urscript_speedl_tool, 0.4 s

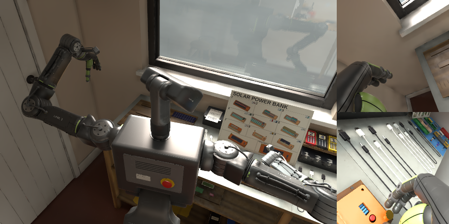R 550 955 665, 3 100 0, 99 -3 -13, 21, tips 15 29 124, 24 65 125, 6 65 125, -10 41 63, -22 40 56. L -354 611 1072, 0 100 0, -24 0 -97, 96, tips 15 12 123, 21 -106 124, 4 -106 125, -13 -107 122, -28 -104 102. Base. Camera 1006, 2 62 79, 100 -3 0

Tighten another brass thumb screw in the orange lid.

speedl(in_tool([-0.003, 0.002, -0.001, 0.00, 0.06, -1.93]), a=5) # right
rq_move(200) # right
set_thumb([0.000, 0.000, 0.000]) # right
set_index([0.000, 0.000, 0.000]) # right
set_middle([0.000, 0.000, 0.000]) # right
set_ring([0.000, 0.000, 0.008]) # right
set_little([0.000, 0.000, 0.003]) # right
speedl(in_tool([0.000, 0.002, -0.001, 0.00, 0.00, 0.00]), a=5) # left
rq_move(0) # left
set_thumb([0.000, 0.000, 0.000]) # left
set_index([0.000, 0.000, 0.000]) # left
set_middle([0.000, 0.000, 0.000]) # left
set_ring([0.000, 0.000, 0.000]) # left
set_little([0.000, 0.000, 0.000]) # left
set_base([0.000, 0.000, 0.000])
